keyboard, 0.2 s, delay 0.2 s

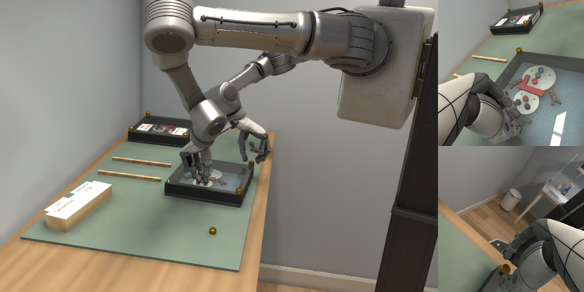R 144 556 1398, -1 100 -1, 100 1 -2, 24, tips 15 31 134, 26 71 135, 7 71 135, -11 43 70. L -11 565 1238, 25 97 2, 64 -15 -75, 5, tips 17 -40 135, 26 -61 136, 7 -61 135, -11 -43 71. Base. Camera 635, 2 35 94, 100 -6 0

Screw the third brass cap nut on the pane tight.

R> d1 q25 L> z11
